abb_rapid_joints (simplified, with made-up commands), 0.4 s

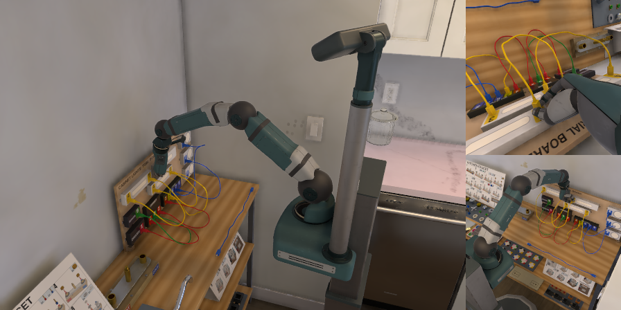R joints 3 47 69 47 -126, 740 -77 1094, 54 -52 -66, -24 66 -71, 0, tips 19 37 123, 18 58 125, 7 45 63. Torso joints 752. Camera -151 1131 1940, 36 -81 -47, -91 -41 0
MoveAbsJ [3.4,47.4,68.6,47.2,-126.1], v10, fine, tool0;
g_MoveTo 0.0;
Set_thumb [19.0,36.8,123.4];
Set_index [17.7,58.0,125.1];
Set_middle [6.8,45.4,62.6];
Set_torso [751.9];

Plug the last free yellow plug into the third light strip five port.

MoveAbsJ [3.4,47.0,69.6,46.2,-126.3], v10, fine, tool0;
Set_thumb [17.3,61.6,112.3];
Set_index [21.7,29.9,111.1];
Set_middle [6.8,45.4,62.5];
